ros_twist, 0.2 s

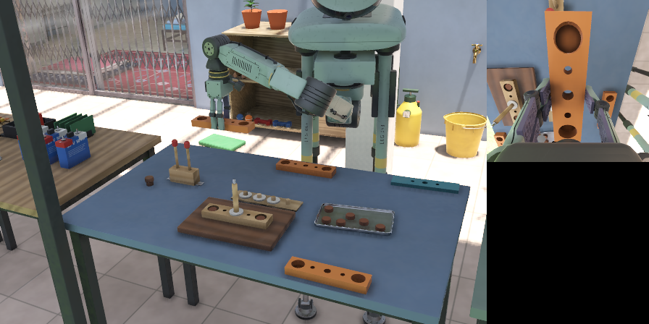R 411 -384 233, 0 0 -100, -97 24 0, 52. Base. Camera 1984 62 826, -88 -22 -42, -21 98 -6

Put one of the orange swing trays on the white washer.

twist: {linear: {x: 0.224, y: 0.081, z: -0.006}, angular: {x: -0.01, y: 0.01, z: 0.02}}
gripper: {position: 0.046}
cmd_vel: {linear: {x: 0.000, y: 0.000}, angular: {z: 0.00}}
